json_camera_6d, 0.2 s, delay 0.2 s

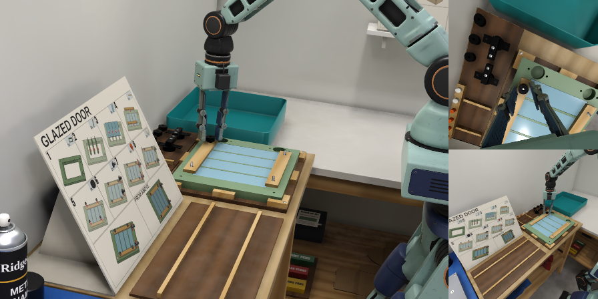R -35 -46 1889, -10 93 36, 90 -7 43, 34. Base. Camera 1534, 9 -93 -35
{"arm": {"position": [-0.035, -0.046, 1.889], "rotation": [-0.423, -0.362, 0.831, 0.901, -0.071, 0.427], "gripper": 0.034}, "base": [0.000, 0.000, 0.000]}

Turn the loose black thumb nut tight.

{"arm": {"position": [-0.034, -0.046, 1.889], "rotation": [-0.971, -0.160, 0.179, 0.223, -0.329, 0.918], "gripper": 0.034}, "base": [0.000, 0.000, 0.000]}
